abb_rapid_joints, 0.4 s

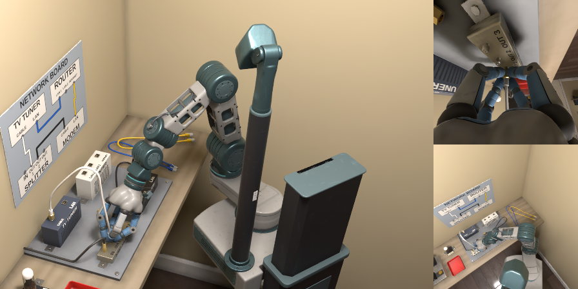R joints -8 -77 6 131 -13 9 -62, 190 451 62, -17 56 -81, -85 34 41, 12, tips 0 -15 158, 17 0 157, 0 16 157, -14 0 157. Torso joints 551. Base. Camera -910 912 1312, 64 -47 -61, -55 -83 7
MoveAbsJ [-8.0,-76.5,6.0,131.3,-13.0,9.0,-61.9], vmax, fine, tool0;
g_MoveTo 12.2;
Set_thumb [0.0,-15.2,157.7];
Set_index [16.6,0.0,156.9];
Set_middle [0.0,16.0,156.6];
Set_ring [-14.0,0.0,157.2];
Set_torso [551.4];
Set_base [0.0,0.0,0.0];

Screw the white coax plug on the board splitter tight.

MoveAbsJ [-19.8,-100.3,8.5,130.0,32.5,19.1,-1.6], vmax, fine, tool0;
g_MoveTo 0.0;
Set_thumb [0.0,1.8,148.6];
Set_index [-4.4,0.0,144.2];
Set_middle [0.0,-4.1,144.6];
Set_ring [8.2,0.0,143.9];
Set_base [-0.1,0.0,0.0];
